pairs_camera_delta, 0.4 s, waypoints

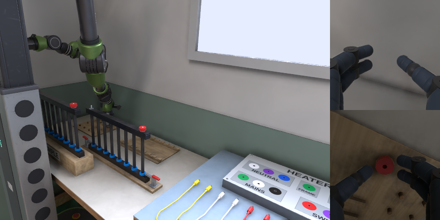R -344 83 1467, -3 94 34, -20 32 -93, 33, tips 0 -26 146, 12 24 147, -12 24 147. L -415 -379 1363, 63 -47 62, 14 85 50, 33, tips 0 25 145, 12 -25 147, -12 -25 147. Base. Camera 619, 3 -94 -34

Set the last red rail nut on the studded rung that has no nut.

R: position x=+0 y=+10 z=+5 rotation rx=+0.2 ry=-0.2 rz=+0.4 grip=+1 thumb thumb_x=+0 thumb_y=+0 thumb_z=+0 index index_x=+0 index_y=+1 index_z=+0 middle middle_x=+0 middle_y=+0 middle_z=+0 | L: position x=+0 y=+0 z=+1 rotation rx=+0.1 ry=+0.0 rz=+0.0 grip=-1 thumb thumb_x=+0 thumb_y=+0 thumb_z=+0 index index_x=+0 index_y=+0 index_z=+0 middle middle_x=+0 middle_y=+0 middle_z=+0
